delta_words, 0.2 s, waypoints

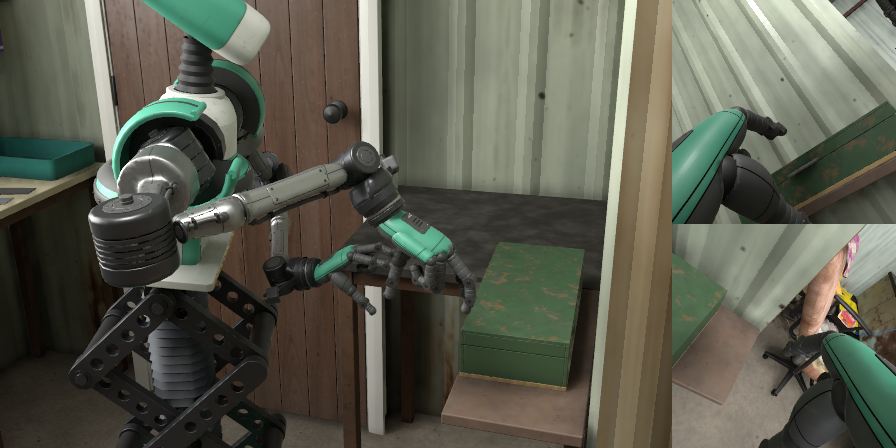R 118 507 1065, 1 100 0, 92 0 -39, 96, tips 15 -12 123, 24 106 124, 7 106 125, -10 40 66, -21 39 59. L 68 635 1390, 85 42 -31, -40 91 14, 96, tips 15 12 123, 24 -101 126, 7 -106 126, -9 -40 66, -21 -39 59. Base. Camera 1487, -1 34 94, 100 3 0

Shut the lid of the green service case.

R right 5 down 2 tipaway 0 close 1t500500500i500500500m500500500r500500500l501500500 L right 5 down 2 tipaway 0t500500501i500496499m500500500r500500500l500501499 B500500500
